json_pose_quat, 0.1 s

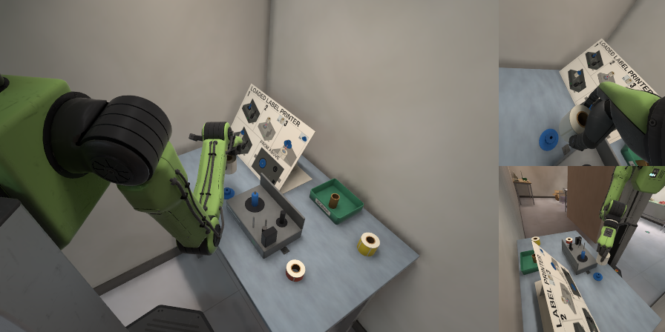R 512 -211 180, 0 0 -100, 98 -20 0, 36, tips 15 11 124, 15 78 125, 6 45 62, -10 43 56. Base. Camera -226 -384 859, 72 10 -68, 14 -99 1
{"arm": {"position": [0.512, -0.211, 0.180], "rotation": [0.001, -0.774, -0.633, -0.002], "gripper": 0.036, "thumb": [0.015, 0.011, 0.124], "index": [0.015, 0.078, 0.125], "middle": [0.006, 0.045, 0.062], "ring": [-0.010, 0.043, 0.056]}, "base": [0.000, 0.000, 0.000]}

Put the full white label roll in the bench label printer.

{"arm": {"position": [0.479, -0.255, 0.180], "rotation": [0.001, -0.824, -0.567, -0.002], "gripper": 0.020, "thumb": [0.017, 0.025, 0.123], "index": [0.016, 0.065, 0.124]}}
